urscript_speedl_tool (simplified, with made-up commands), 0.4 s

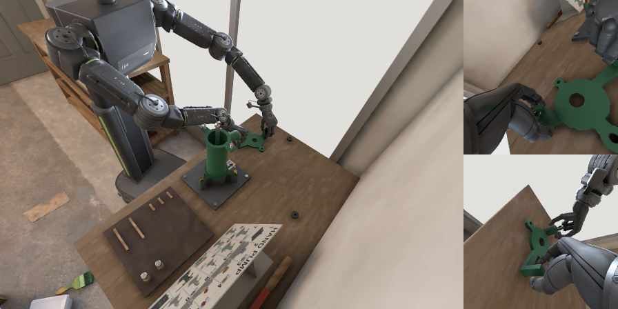R 94 798 739, 17 94 -29, 86 0 51, 13, tips 12 21 104, 13 57 106, 6 36 62, -8 34 56, -18 33 51. L 235 798 821, 0 100 0, -50 0 86, 35, tips 13 -16 104, 20 -64 105, 5 -63 105, -8 -34 56, -18 -33 50. Base. Camera 839, 6 77 64, 100 -7 0

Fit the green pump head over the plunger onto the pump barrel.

right: speedl(in_tool([0.000, 0.000, 0.000, 0.00, 0.00, 0.00]), a=5)
right: rq_move(242)
right: set_thumb([0.000, 0.006, 0.000])
right: set_index([0.001, -0.017, 0.000])
right: set_middle([0.000, 0.000, 0.000])
right: set_ring([0.000, 0.000, 0.000])
right: set_little([0.000, 0.000, 0.000])
left: speedl(in_tool([0.000, 0.000, 0.000, 0.00, 0.00, 0.00]), a=5)
left: rq_move(184)
left: set_thumb([0.000, -0.010, 0.000])
left: set_index([0.000, 0.013, 0.000])
left: set_middle([0.000, 0.015, 0.000])
left: set_ring([0.000, 0.000, 0.000])
left: set_little([0.000, 0.000, 0.000])
set_base([0.000, 0.000, 0.000])
